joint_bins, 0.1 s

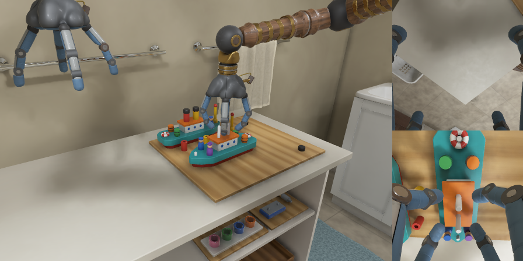R joints 32 77 -103 111 72 -82 -57, 572 -35 129, 0 0 -100, -76 65 0, 69, tips 0 -44 179, 44 0 179, 0 45 179, -45 0 179. L joints 68 101 -94 107 -80 83 -52, 639 414 347, 0 0 -100, 0 -100 0, 195, tips 0 110 179, 110 0 179, 0 -110 179, -110 0 179. Torso joints 413. Camera -105 504 501, 77 -48 -42, -53 -85 0

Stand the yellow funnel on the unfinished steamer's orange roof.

127 130 132 125 132 126 125 63 128 132 128 124 128 128 128 125 128 131 128 128 128 128 128 128 128 128 128 255 128 128 128 128 128 128 128 128 128 128 128 128 128
